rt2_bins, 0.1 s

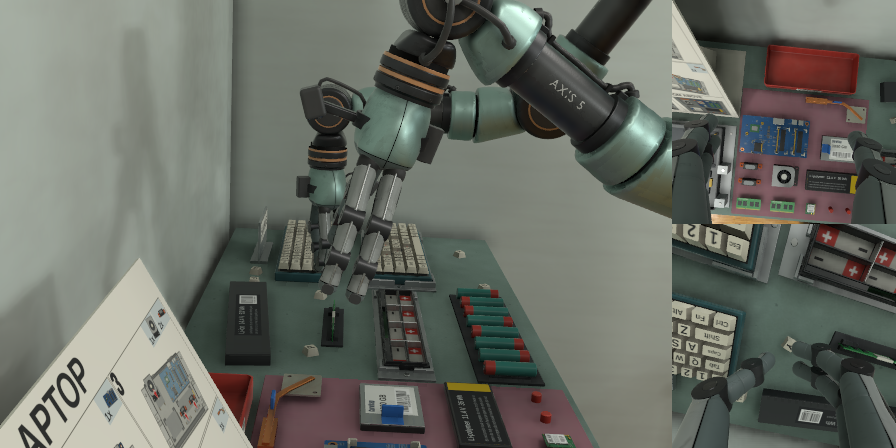R 541 -316 860, 0 0 -100, -29 96 0, 16, tips 0 -18 146, 12 16 146, -12 16 146. L 541 237 1038, 31 0 -95, 0 -100 0, 126, tips 0 75 145, 12 -74 147, -12 -74 147. Base. Camera 577 953 1255, -4 -97 -26, -100 3 5

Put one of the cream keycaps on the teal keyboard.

0 128 129 127 128 128 143 222 128 128 128 128 128 128 128 128 128 128 128 128 128 128 128 0 128 128 128 128 128 128 128 128 128 128 128 128
